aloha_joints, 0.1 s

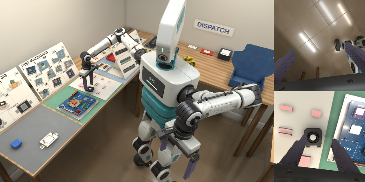R joints 58 98 -77 103 -90 71 63, 318 -544 68, 0 0 -100, 85 53 0, 64. L joints 1 134 7 91 135 -96 6, 362 447 415, 0 0 -100, 0 -100 0, 128. Torso joints 386. Base. Camera 767 748 1146, -44 -63 -64, -84 54 5
[0.024, 2.343, 0.124, 1.584, 2.351, -1.673, 0.098, 1.00, 1.013, 1.704, -1.346, 1.790, -1.570, 1.235, 1.104, 0.50, 0.386, 0.000, 0.000, 0.000]

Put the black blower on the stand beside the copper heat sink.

[0.023, 2.343, 0.124, 1.583, 2.351, -1.673, 0.098, 1.00, 0.984, 1.729, -1.378, 1.770, -1.557, 1.173, 0.918, 0.50, 0.386, 0.000, 0.000, 0.000]
